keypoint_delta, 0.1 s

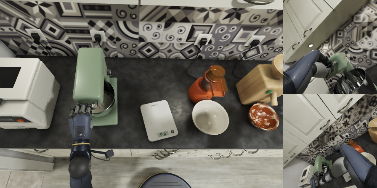R 310 297 77, -93 23 28, 32 15 94, 96, tips 15 -12 123, 21 106 124, 4 106 125, -13 107 122, -28 104 102. L -192 627 244, -8 52 85, 3 85 -52, 0, tips 16 -44 123, 20 -54 125, 5 -50 125, -12 -56 121, -30 -57 109. Camera 895, 3 89 45, 100 -4 0

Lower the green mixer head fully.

R500500498500499500500499500 L500499497503500499503501500t500501500i500501500m500500499r500500499l500501500
